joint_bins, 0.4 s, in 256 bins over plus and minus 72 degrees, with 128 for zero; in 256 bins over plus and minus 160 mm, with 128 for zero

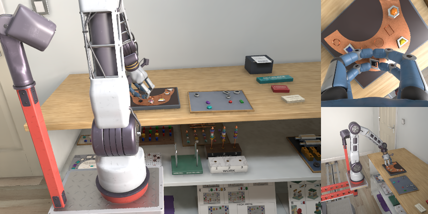R joints 1 -1 136 -24 31 146, 713 -58 48, 27 -21 -94, -61 -79 0, 0, tips 18 -9 128, 18 4 126, -18 16 131, -18 -16 132. Torso joints 216. Base. Camera -352 -149 518, 89 2 -45, -1 -100 -5

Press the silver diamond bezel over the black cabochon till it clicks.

126 128 129 125 127 131 9 128 123 131 128 135 133 128 135 133 128 121 133 128 128 128 128
